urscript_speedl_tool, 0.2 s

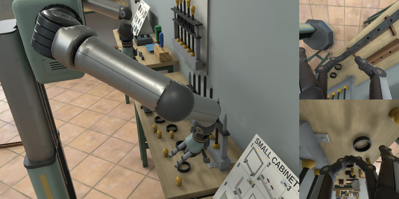R 115 777 929, -13 90 41, -95 1 -32, 0, tips 0 -5 143, 23 81 144, 0 6 146, -23 90 139. L -155 618 1473, 0 100 1, 55 0 83, 27, tips 0 24 145, 23 -102 129, 0 -22 147, -23 -102 129. Base. Camera 1618, -4 48 88, 100 8 0

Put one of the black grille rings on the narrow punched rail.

speedl(in_tool([0.000, 0.000, 0.000, 0.00, 0.00, 0.00]), a=5) # right
rq_move(219) # right
set_thumb([0.000, -0.131, 0.035]) # right
set_index([0.000, 0.043, -0.026]) # right
set_middle([0.000, 0.172, 0.066]) # right
set_ring([0.000, 0.023, -0.017]) # right
speedl(in_tool([0.000, 0.000, 0.000, 0.00, 0.00, 0.00]), a=5) # left
rq_move(199) # left
set_thumb([0.000, 0.000, 0.000]) # left
set_index([0.000, 0.000, 0.000]) # left
set_middle([0.000, 0.000, 0.000]) # left
set_ring([0.000, 0.000, 0.000]) # left
set_base([0.000, 0.000, 0.00])
